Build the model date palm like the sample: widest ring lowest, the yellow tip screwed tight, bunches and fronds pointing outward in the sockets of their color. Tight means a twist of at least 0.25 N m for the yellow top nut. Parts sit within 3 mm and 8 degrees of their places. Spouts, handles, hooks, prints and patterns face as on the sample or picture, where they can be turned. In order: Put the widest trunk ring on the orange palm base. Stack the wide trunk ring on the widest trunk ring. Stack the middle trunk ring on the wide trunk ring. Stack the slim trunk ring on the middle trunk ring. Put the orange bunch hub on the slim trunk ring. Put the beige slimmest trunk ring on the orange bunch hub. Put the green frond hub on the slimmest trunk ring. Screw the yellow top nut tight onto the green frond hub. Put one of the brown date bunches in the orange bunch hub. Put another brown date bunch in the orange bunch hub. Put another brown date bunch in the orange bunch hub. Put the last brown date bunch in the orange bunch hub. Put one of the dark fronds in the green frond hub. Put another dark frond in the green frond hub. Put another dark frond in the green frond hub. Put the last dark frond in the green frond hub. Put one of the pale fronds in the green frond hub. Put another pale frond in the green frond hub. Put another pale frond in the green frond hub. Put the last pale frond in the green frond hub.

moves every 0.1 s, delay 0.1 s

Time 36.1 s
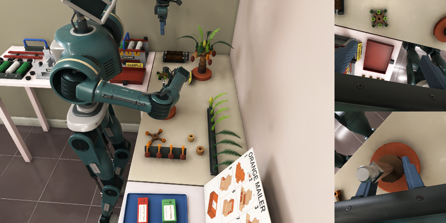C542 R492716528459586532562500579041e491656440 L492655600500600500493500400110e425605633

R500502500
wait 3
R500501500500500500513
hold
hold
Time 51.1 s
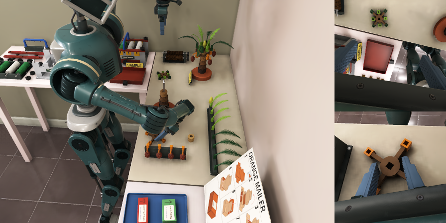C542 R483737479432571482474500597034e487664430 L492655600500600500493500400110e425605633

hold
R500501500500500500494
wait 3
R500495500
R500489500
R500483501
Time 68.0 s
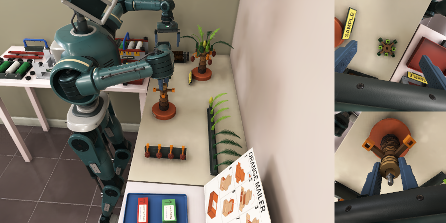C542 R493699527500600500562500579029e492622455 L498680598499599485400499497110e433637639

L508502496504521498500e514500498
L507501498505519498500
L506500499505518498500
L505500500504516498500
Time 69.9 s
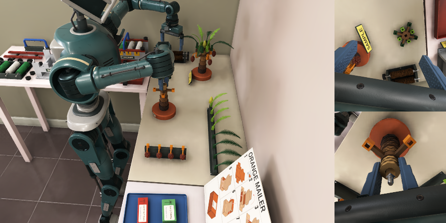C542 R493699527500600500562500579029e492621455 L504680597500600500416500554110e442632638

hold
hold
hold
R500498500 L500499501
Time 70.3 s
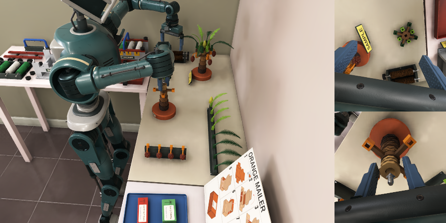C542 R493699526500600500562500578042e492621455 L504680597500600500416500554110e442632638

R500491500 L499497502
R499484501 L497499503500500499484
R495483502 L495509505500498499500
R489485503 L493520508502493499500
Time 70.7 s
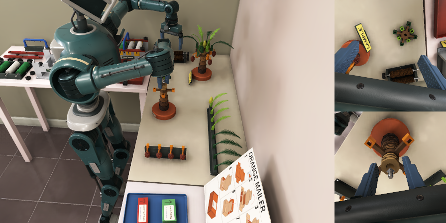C542 R492693527500600500562500578042e492618454 L503681599501600500415500553095e440633638

R484487504 L492531511505485498500
R480487500 L492534512506480497500
R475487489500501500500 L493528509506481497500
R474489476500504501500 L494520506505484498500
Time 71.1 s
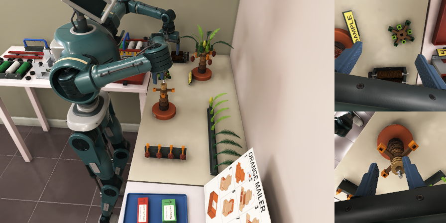C542 R484688526500600500562500578042e491614453 L499694603503600509405500530094e436636639

R480495460500511501500 L496516504504487499500
R489502449500518500500 L496517505505487499500
R496506444500523500500e491492449 L495525508507481499500
R499508444500526501500e487494448 L492533510508476499500
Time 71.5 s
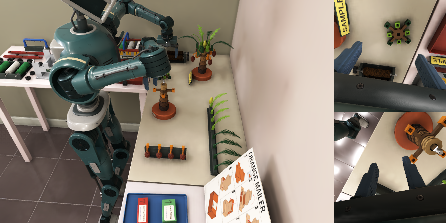C542 R478687506500600500579500561042e488610435 L497702606501599517400500507094e437636639

R501510444499529501500 L490542513508476500500
R502510444499531500500 L490546513506481500500
R503509444500533500500 L492546512503490500500
R502509444500534500500 L494540510
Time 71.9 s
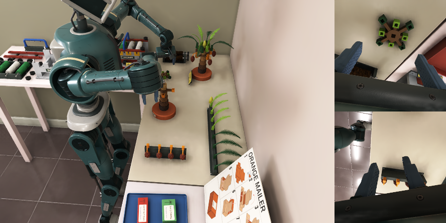C542 R479691482500600501598500520042e479610411 L493721611495597525402500479094e442637638

R501510443499534500500e465506449 L496529507500500500500
R501510443499534501500e460508453 L498517504
R502510444499533500500 L500508502
R503510444499532500500
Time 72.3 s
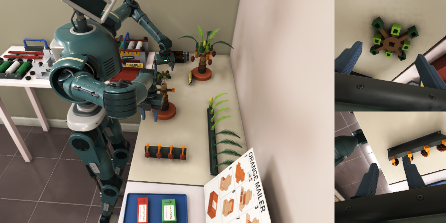C542 R480696458500600501595500469042e462615389 L492730613495597525402500479094e444639637

R502510444500530500500e446531460
R502511444499527500500e443539463
R502513447499523500500
R502514454499518500500
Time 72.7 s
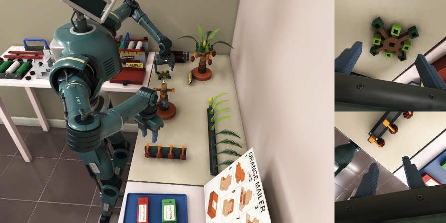C542 R481700434500600501575501434042e438628374 L492730613495597525402500479094e444638637

R501514468499512500500
R501511481499506500500e485511496
R501506492499502500500
hold
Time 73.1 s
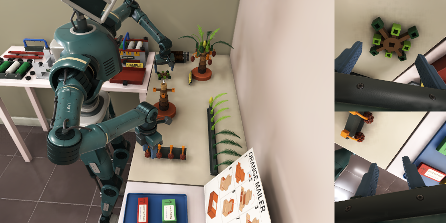C542 R481705425500600501567500425042e430633372 L492730613495597525402500479094e444639637

hold
hold
L499505500
L499510500
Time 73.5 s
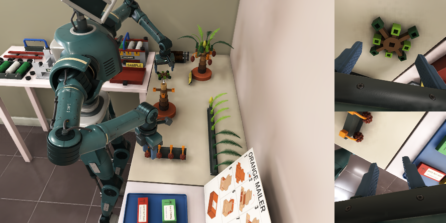C542 R481705425500600500567500426042e430633372 L492730613495597525402500479094e444639637

L499514501
L499516501
L499515501
L499513501
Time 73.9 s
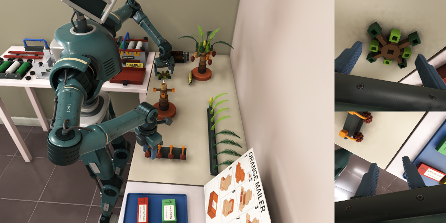C542 R481705425500600500567500426042e430633372 L492737614495597525402500479094e447640636

L500507500
hold
hold
L500500500500499500475
hold
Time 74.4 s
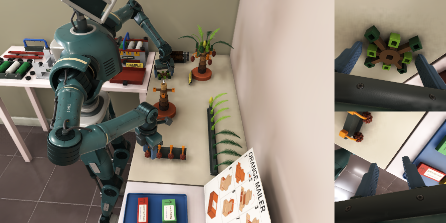C542 R481705425500600500567500426042e430633372 L492739614495597525402500479094e448640636

L500500500500500500500
hold
hold
hold
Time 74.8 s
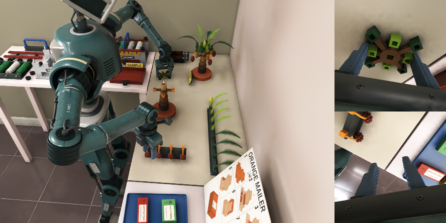C542 R481705425500600500567500426042e430633372 L492739614494597525402500479073e448641636

L500500500500500500493
L500500500500500500504
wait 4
L500494500
L500488500
L500483496
L500479491
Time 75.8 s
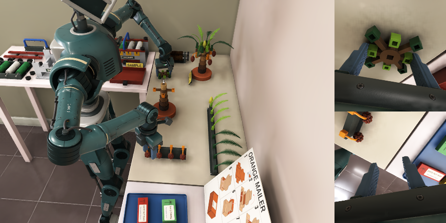C542 R481705425500600500567500426042e430633372 L492735614495597525402500479073e445640637

R500500499 L501470482500497500500
L501462472500494500500
L501459466500489500500
R500500500 L501461466500486500500
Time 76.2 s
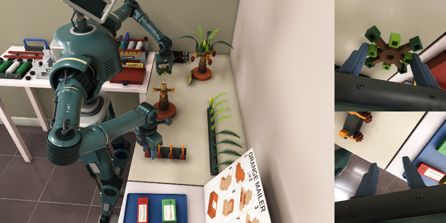C542 R481705425500600500567500426042e430633372 L492722605493597525404500473073e446638637

L500469472500486501500
L500478478500489501500
L500483483500490500500
L500483483499490500500
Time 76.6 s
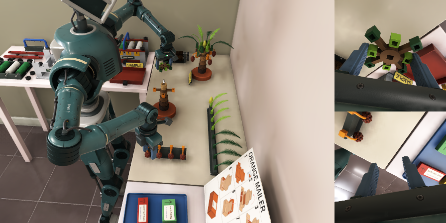C542 R481705425500600500567500426042e430633372 L492709593488596524411500455073e452636635

L500478476499486500500
L500471467500481500500
L500467459500477500500
L500466454500474500500e531483482
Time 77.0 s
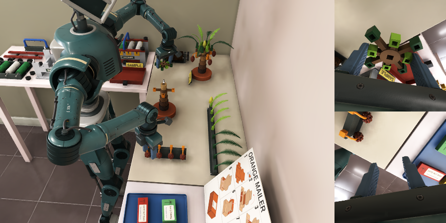C542 R481705425500600500567500426042e430633372 L492698582483597520424500435073e461633630

L501469451499472500500
L501473449499473500500
L501479449499475500500
L501484454500479500500
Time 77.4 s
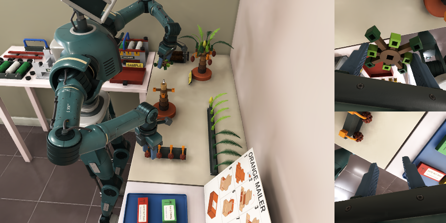C542 R481705425500600500567500426042e430633372 L492686561477597512454500411073e475626620

L501490465500485500500
L500495475499490500500
L500497477499491500500e511494486
L501498472500489500500e514491481
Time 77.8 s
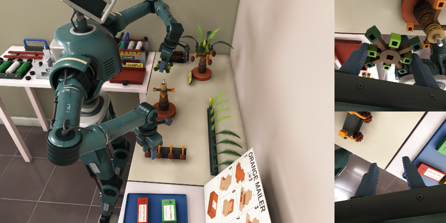C542 R481705425500600500567500426042e430633372 L493682547475596507474500403073e482624612

L502498462500488499500
L501499456499487500500
L500503464499490500500
L500506477500494500500
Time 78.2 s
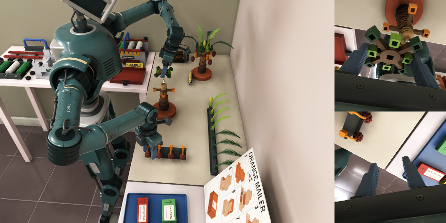C542 R481705425500600500567500426042e430633372 L493681530474596502492500400073e490622600

L500505490
L500502497499499500500
hold
hold
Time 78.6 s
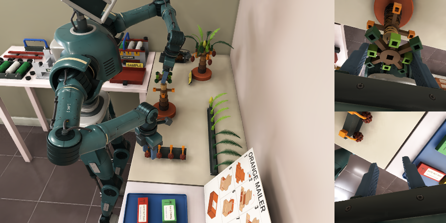C542 R481705425500600500567500426042e430633372 L493683526474597501496500400073e491622598

L500503502501500500500
L500507503
L500510502
L501512501
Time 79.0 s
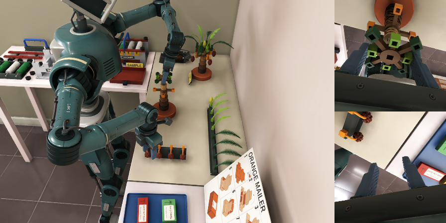C542 R481705425500600500567500426042e430633372 L493685527474597502496501400073e492624598

L500512500
L500511500
L500510500
L500509500
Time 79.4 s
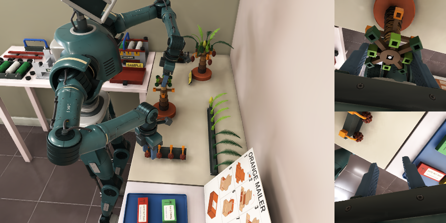C542 R481705425500600500567500426042e430633372 L493690527474596502496501400073e492626598

hold
hold
hold
L500501500500500500513
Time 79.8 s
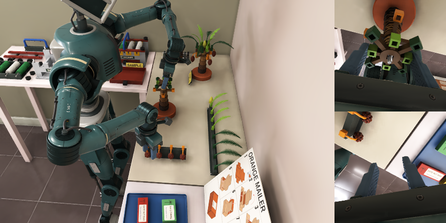C542 R481705425500600500567500426042e430633372 L493692527474596502496501400073e492627598

hold
hold
hold
R500496502 L501496500
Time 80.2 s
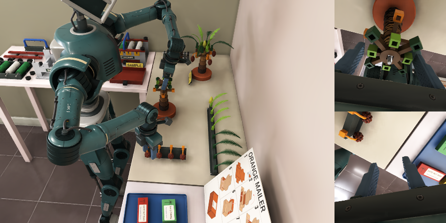C542 R481705425500600500567500426042e430633372 L493692527474596502496501400086e492627598

R501490505 L502489500
R504485516501499499527 L504486501
R508483532503496497500 L506486502
R510484541506493495500 L515489505500498500460e498492501
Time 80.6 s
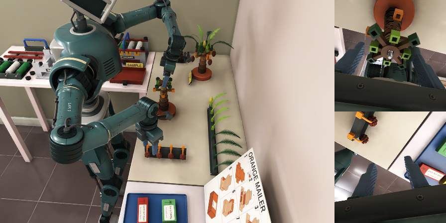C542 R483699432502600502569500427058e435630373 L495687527474597502496501400086e492625598

R510488541508491493500 L528492509500495499460
R508493534508491493500 L533495510500493499460
R506496525506493494500 L531497509500491498468
R506498525507492494500 L526500508500491498500
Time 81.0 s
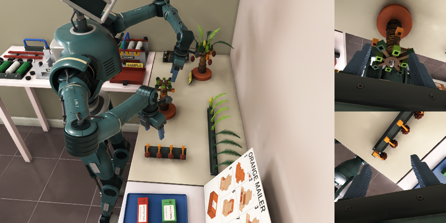C542 R486696447510599513577500436069e443628375 L507684531475597499505500400056e491624599

R508499533511489492500 L521502506501492498500
R510502544516484490500e512503504 L523505507501490498500
R511507553520480489500e518507508 L532509509501484496500
R511513559524477489500e522515510 L541517512501478495500
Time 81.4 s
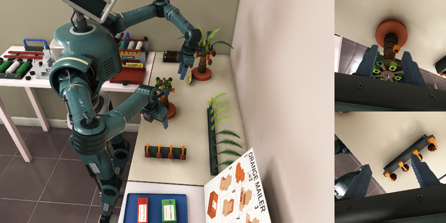C542 R490697465518591537589501455069e449630378 L519686534479598496523501403043e491625599

R509519559526475490500e524522511 L545525513502474494500
R508521551525477492500 L544530513502471494500
R506521540521482495500 L540534512503471494500
R504518530517487497500 L533532510503475495500
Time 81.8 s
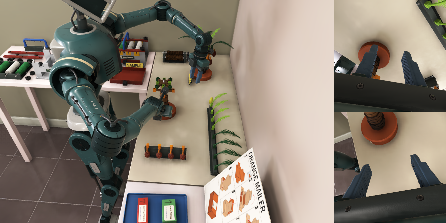C542 R493705487509571570599501487069e459640384 L537698540489599493560501420043e493630597

R503514520512491498500 L523524507502482496500e505507491
R502514518510491499500 L516518505502487497500
R502518525511489500500 L513515504502489498500
R502523534514488500500 L517521505502487498500
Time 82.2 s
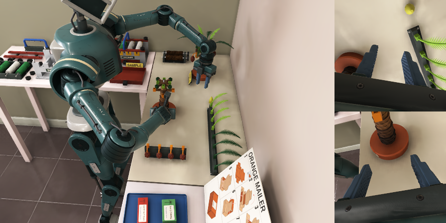C542 R494711497498557582600501502069e463654389 L545707542495600495577501436043e495633594

R502529542515487501500 L524531508503482497500
R501530544512489501500 L527537509503480497500
R500529544 L527540509503481498500
R499524538502499499500 L522535508503485498500
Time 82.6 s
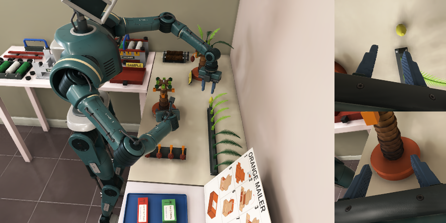C542 R495723515485543589599501517069e468675404 L556722546498600498591501459043e498643585

R498517528 L514526505502491498500
R499509516 L507515502501495499500
R500503506 L502506500
Re502496501
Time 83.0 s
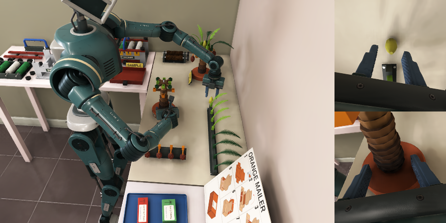C542 R494728523485542589599500516069e470679411 L560730548500600500595500468043e499648580

L500500500
hold
hold
R500503500
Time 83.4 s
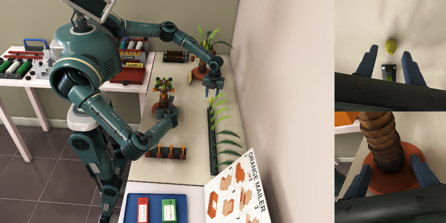C542 R494728523485542589599500516069e470678411 L560730548500600500595500468043e499648580

R500507500
R500510500
R500509500
R499511499
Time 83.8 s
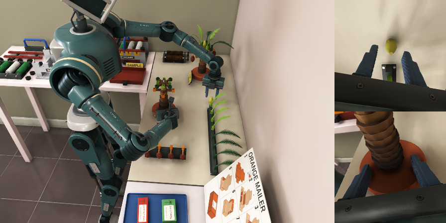C542 R495730524485541590599500516069e469680412 L560730548500600500595500468043e499648580

R499511498498500500500
R499512497
hold
R499513497
hold
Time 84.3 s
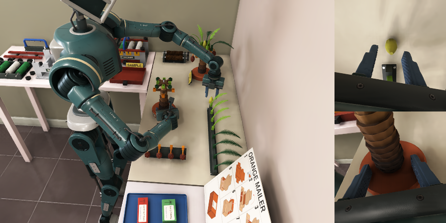C542 R495730524485540590599500516069e469681413 L560730548500600500595500468043e499648580

hold
L501505500500501500500
L502510501500502500500
L502515501
L501516501
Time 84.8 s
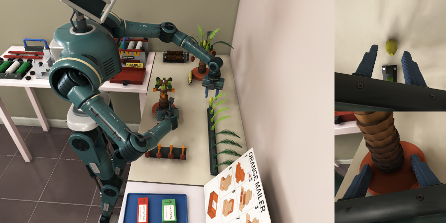C542 R495730524485540591599500516069e469681413 L560732548500600500594500466043e498651578

L501515501
L501512500
L501507500
hold
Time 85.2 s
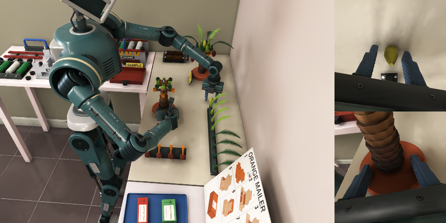C542 R495730524485540591599500516069e469681413 L560738548500600500594500466043e498654576

hold
L501501500500501500476
hold
hold
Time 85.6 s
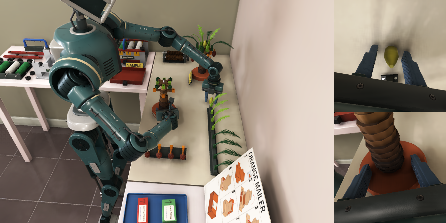C542 R495730524485540591599500516069e469681413 L561738548500600500594500465035e498654576

hold
L501500501500499500493
hold
hold
